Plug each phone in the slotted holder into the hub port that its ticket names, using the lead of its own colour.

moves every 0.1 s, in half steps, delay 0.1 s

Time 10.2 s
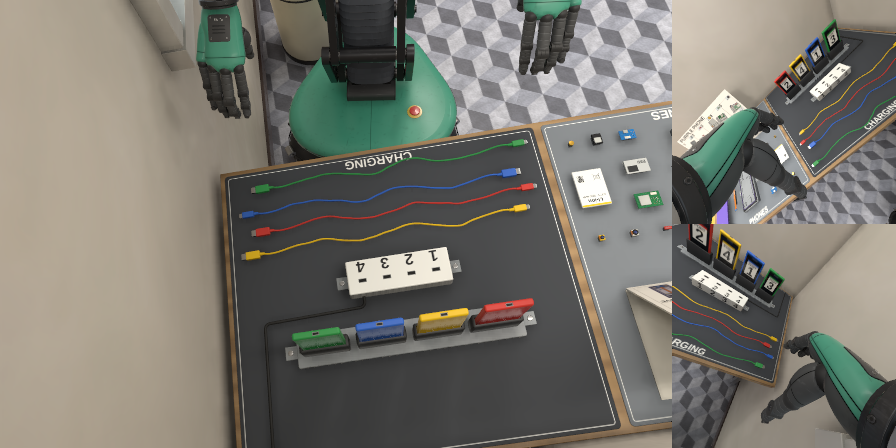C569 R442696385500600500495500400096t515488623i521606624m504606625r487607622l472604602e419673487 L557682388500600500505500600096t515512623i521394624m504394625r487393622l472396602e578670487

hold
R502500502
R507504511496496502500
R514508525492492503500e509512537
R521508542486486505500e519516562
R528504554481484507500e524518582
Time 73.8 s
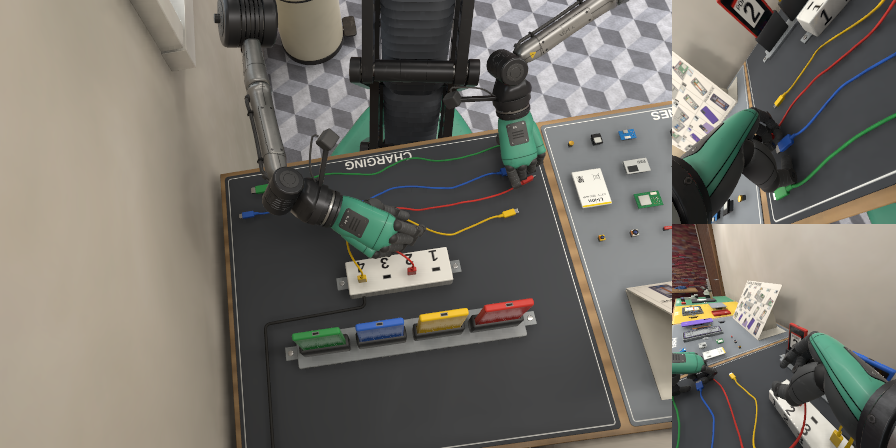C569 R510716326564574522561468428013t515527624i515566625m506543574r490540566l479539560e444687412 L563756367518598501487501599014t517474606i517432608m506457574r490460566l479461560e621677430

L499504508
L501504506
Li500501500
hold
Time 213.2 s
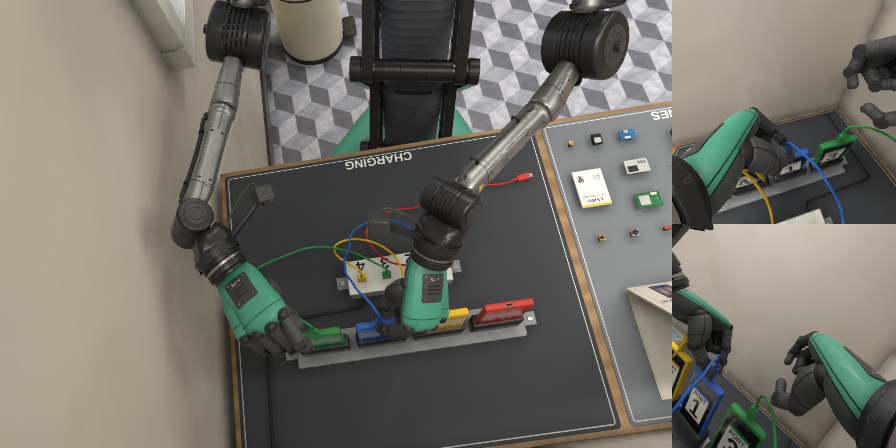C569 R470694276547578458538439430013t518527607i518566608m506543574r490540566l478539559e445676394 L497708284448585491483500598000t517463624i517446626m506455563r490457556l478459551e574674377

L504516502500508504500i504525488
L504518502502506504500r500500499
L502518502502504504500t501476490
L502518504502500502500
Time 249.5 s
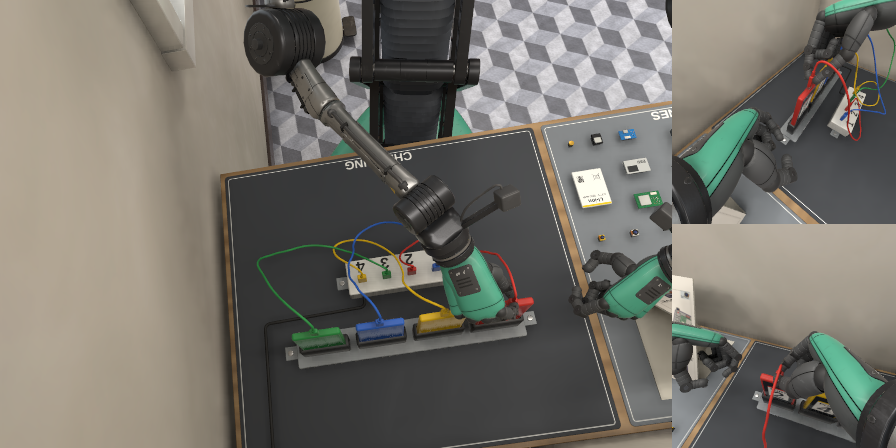C569 R545707290555583503509498400000t517538624i516555625m507545563r490543556l478542551e465667382 L575721301457580543550481585013t518473607i517433608m506456574r490460566l478461559e614661381

R498510500498488496500
R496510500498486496500
R496510500498488496500t498509497
R498510500498492498500
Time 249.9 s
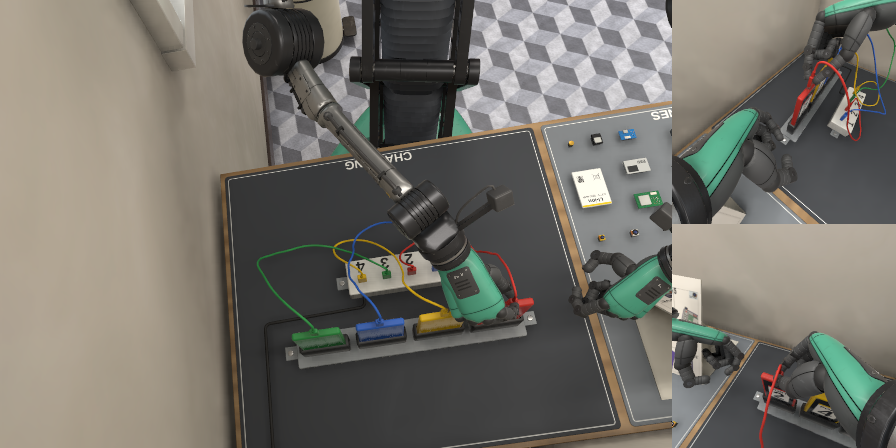C569 R545707290556583505514496401000t517538624i516556625m507545563r490543556l478542551e464667382 L575721301457580543550481585013t518473607i517433608m506456574r490460566l478461559e614661381

R498510500500496498500
hold
hold
R500510502500498502500t499511496i502488495m500500501r500500501
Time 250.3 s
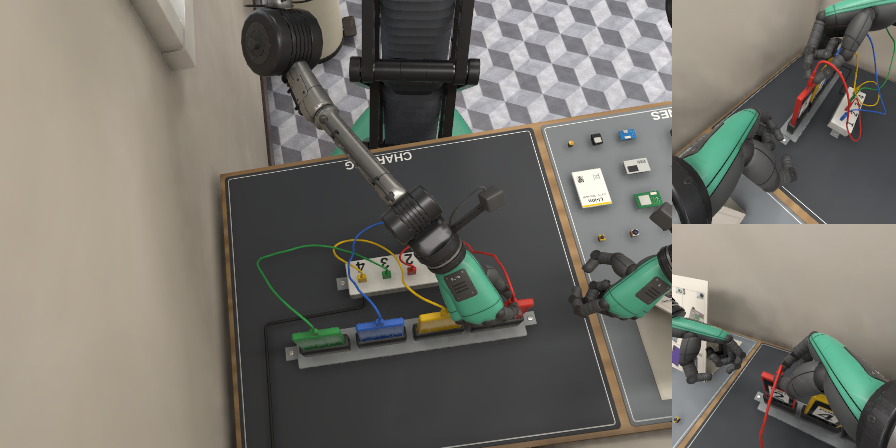C569 R544707290558581506519494402000t517538624i516556625m507545563r490543556l478542551e464667382 L575721301457580543550481585013t518473607i517433608m506456574r490460566l478461559e614661381

R500512502t500519493i504481492l501499501
R500514504502502502500t501523490i505477489
R498516504502506502500t501524490
R496518504502506502500m500500499r500500499
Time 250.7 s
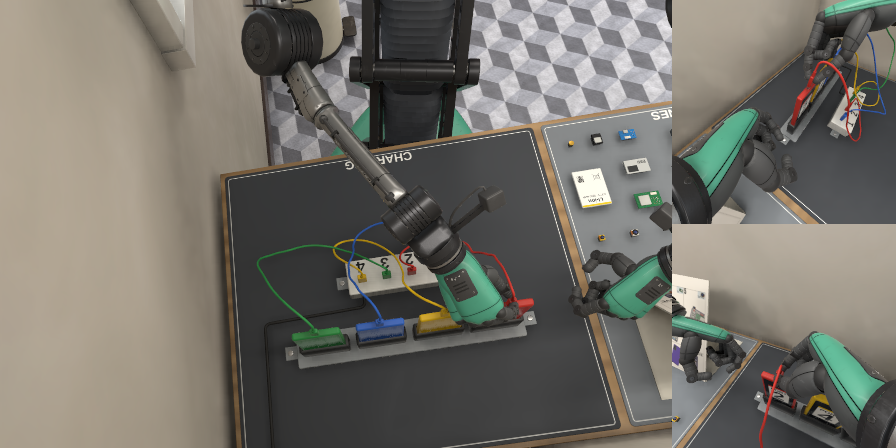C569 R544708290558581506519494402000t517539624i516555625m507545563r490543557l478541551e464667382 L575721301457580543550481585013t518473607i517433608m506456574r490460566l478461559e614661381

R496520502t500523490l500501499
R498520502502498502500
R500518502502494502500
hold
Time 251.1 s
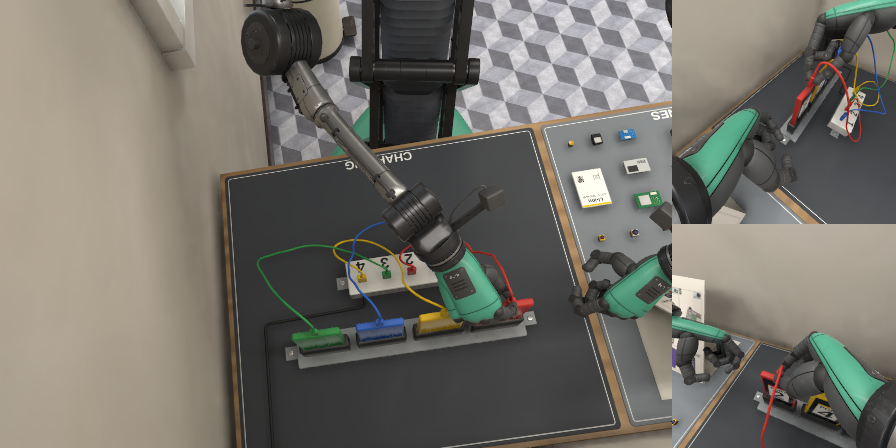C569 R544708291558581505517494402000t517539624i516555625m507545563r490543556l478542551e464668382 L575721301457580543550481585013t518473607i517433608m506456574r490460566l478461559e614661381

hold
hold
R500520502502498504500
R500522502505496506500
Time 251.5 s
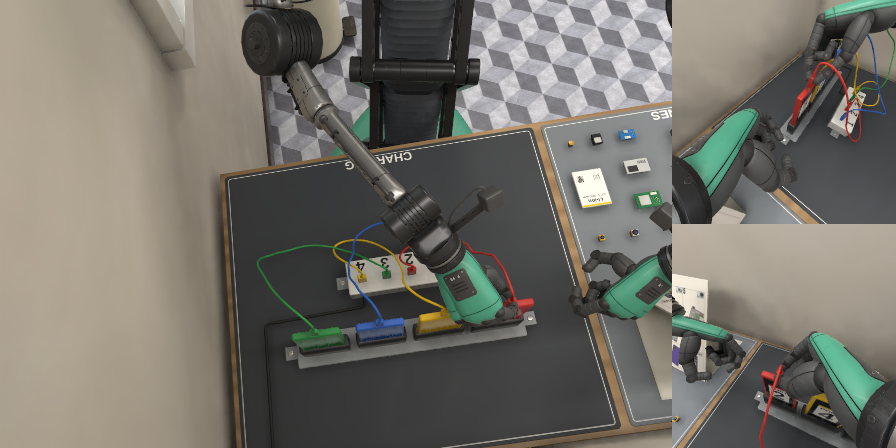C569 R544708291558581506519494402000t517539624i516555625m507545563r490543556l478542551e464667382 L575721301457580543550481585013t518473607i517433608m506456574r490460566l478461559e614661381

R500526502505500508500
R498528502505508508500
R496530502505508508500
R494532501507502507500t501523490
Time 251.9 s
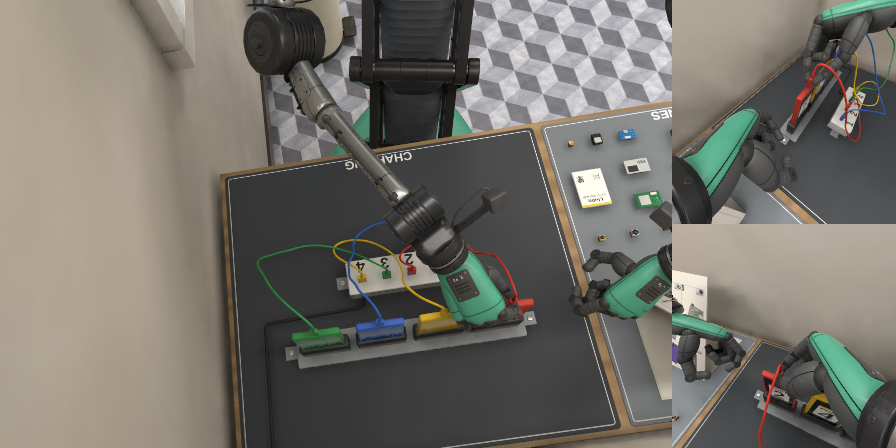C569 R545708290556583506518495402000t517539624i516555625m507545563r490543556l478542551e465666381 L575721301457580543550481585013t518473607i517433608m506456574r490460566l478461559e614661381

R498526498505490508500e507480487
R500526498505484506500e505472484
R500526500502488504500e501482488
R500528504e500494496
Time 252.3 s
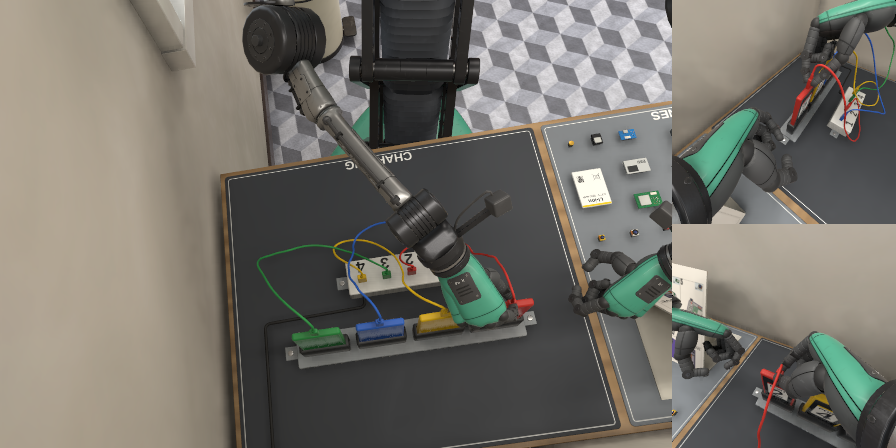C569 R544709290554584509521497402000t518539624i516555625m507545563r490543556l478542551e466663379 L575720301457580543550481585013t518473607i517433608m506456574r490460566l478461559e614661381

R499526506502504504500e494500501
R497526506504508504500e492502501
hold
hold
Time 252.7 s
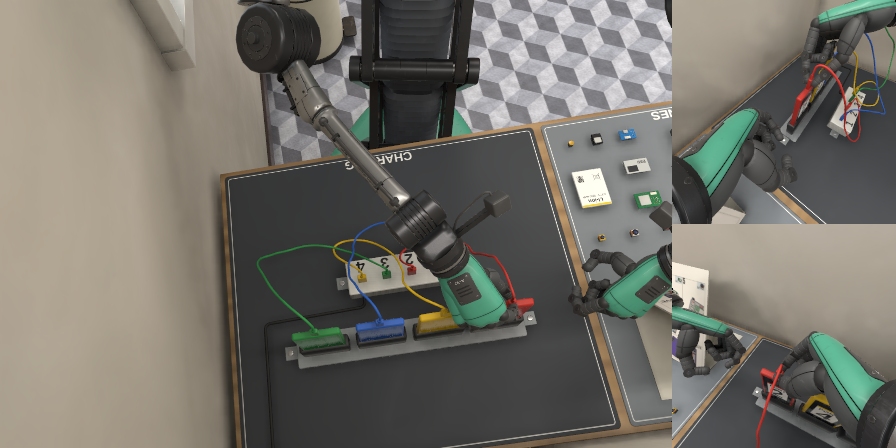C569 R544709290554584509522497402000t518539624i516555625m507545563r490543556l478542551e464661378 L575720301457580543550481585013t518473607i517433608m506456574r490460566l478461559e614661381

hold
R498522502
R500518502
R500512502
R500506502
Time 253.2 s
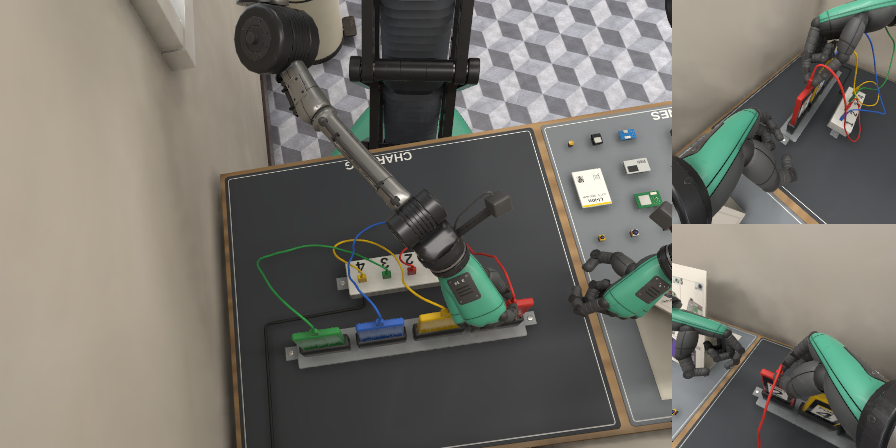C569 R544709290554584509521497402000t518539624i516555625m507545563r490543556l478542551e463661378 L575721301457580543550481585013t518473607i517433608m506456574r490460566l478461559e614661381

R500502500
R502500500
R502500500
hold
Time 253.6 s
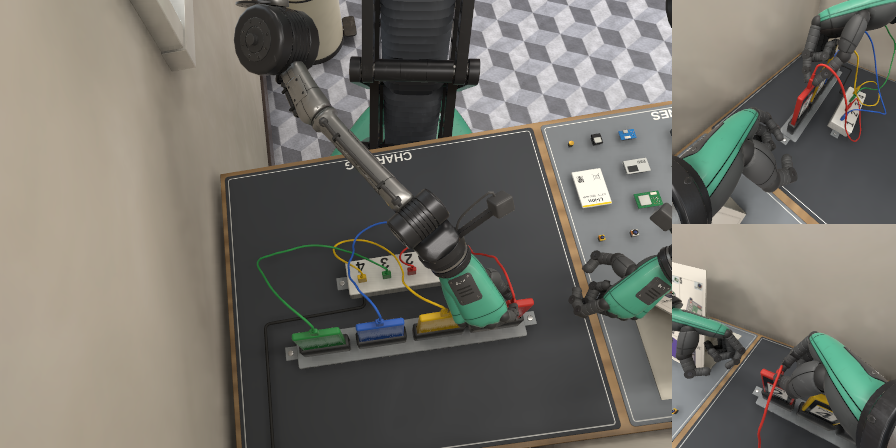C569 R544709290553584510521498402000t517539624i516555625m507545563r490543556l478542551e463661377 L575721301457580543550481585013t518473607i517433608m506456574r490460566l478461559e614661381

R500500502
hold
hold
hold
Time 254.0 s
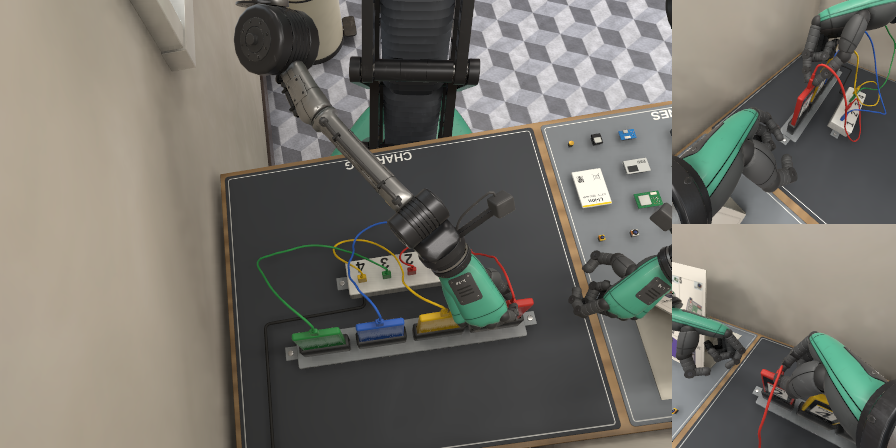C569 R544709290553584510521499402000t517539624i516555625m507545563r490543556l478542551e463661378 L575721301457580543550481585013t518473607i517433608m506456574r490460566l478461559e614661381

hold
Rt501512496i502488496
Rt500499500i500499500
Ri500501500
Rt500499500i500501500
Rt500499500i500502500
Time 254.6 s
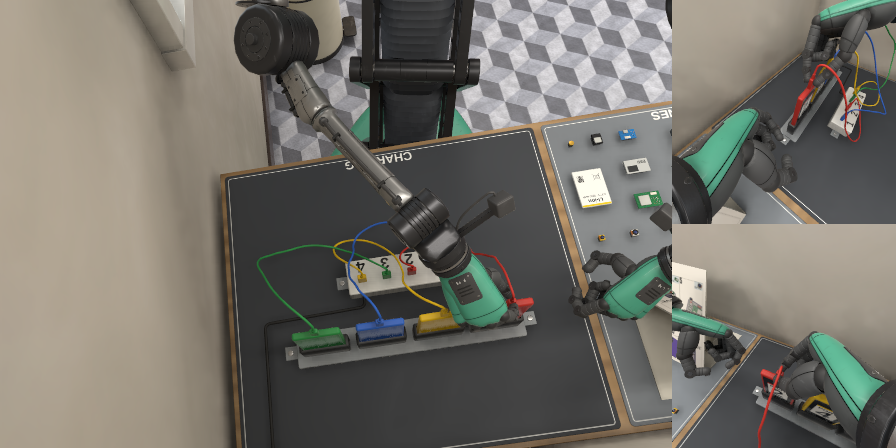C569 R544709290553584510521499402000t517537624i516557625m507545563r490543556l478542551e463661377 L575721301457580543550481585013t518473607i517433608m506456574r490460566l478461559e614661381

Rt500498500i500502500
Rt499490500i499509500m500499504r500499504l500498503
Rt499491500
Ri499506500m500499508r500498507l501498506
Rt499498500m500500505r500500504l500500504
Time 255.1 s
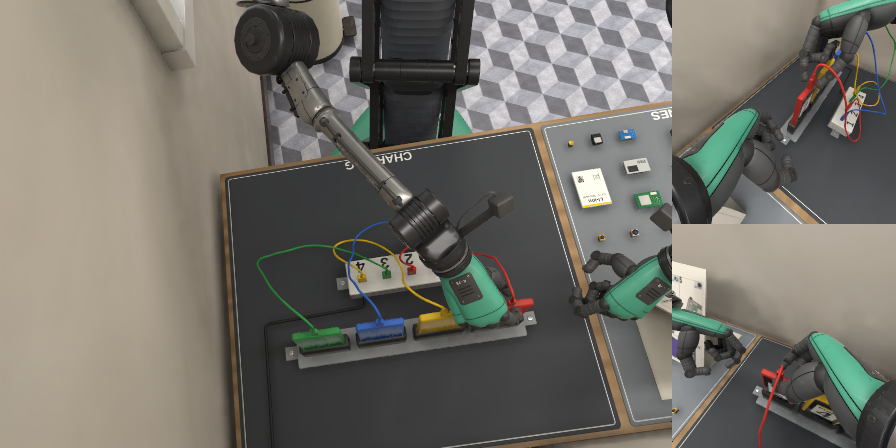C569 R545709290552585510521499402010t516530624i515564625m507544565r490542559l478540553e463661378 L575721301457580543550481585013t518473607i517433608m506456574r490460566l478461559e614661381

Rm499501504r500501503l500500502
Rm499500502r500500502l500500502
Rm500500502
Rm500500502
R498496500m500500502r500499501l501500501 L500498504
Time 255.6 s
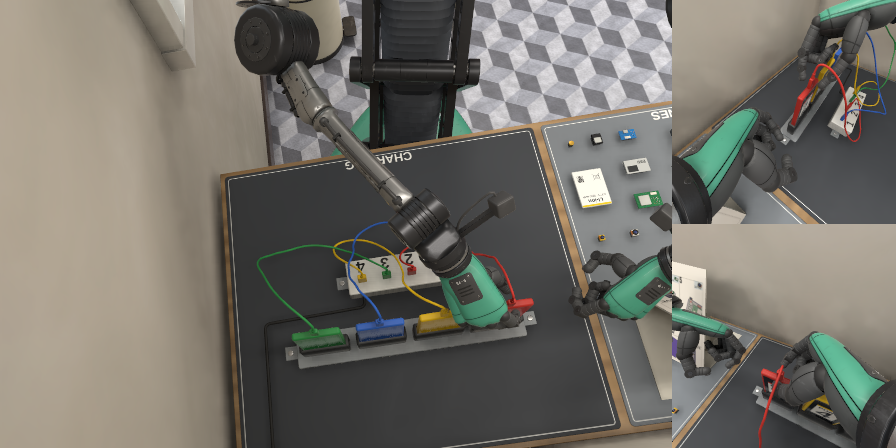C569 R545709290552584510521499402013t515527624i515566625m506544571r490541564l478540558e463661378 L575721301457580543550481585013t518473607i517433608m506456574r490460566l478461559e614661381

R494490499r500499501 L499496508
R488480499m500500502 L500490518
R482470500m500500501r500500501l500499501 L499484528500502500500
R474456504r500500501 L496480543
